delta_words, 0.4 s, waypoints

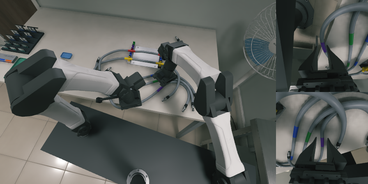R 162 658 416, -15 98 -9, 60 2 -80, 32. L -64 663 267, 22 97 9, -16 -6 99, 28. Camera 707, 0 89 46, 100 0 0

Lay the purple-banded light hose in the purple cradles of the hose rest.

R right 3 down 29 away 2 tipnear 2 ccw 5 close 7 L left 7 down 26 tipnear 4 ccw 1 tipleft 6 close 5
